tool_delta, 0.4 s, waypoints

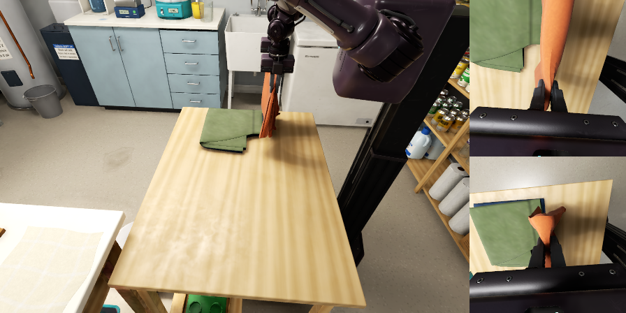R 162 442 1031, 0 100 0, 100 0 -7, 8. L 149 442 850, 1 100 0, 100 -1 -7, 8. Base. Camera 1505, 1 68 74, 100 -1 0

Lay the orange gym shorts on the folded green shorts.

R498376603500500500498 L497375602501500500498 B500500500
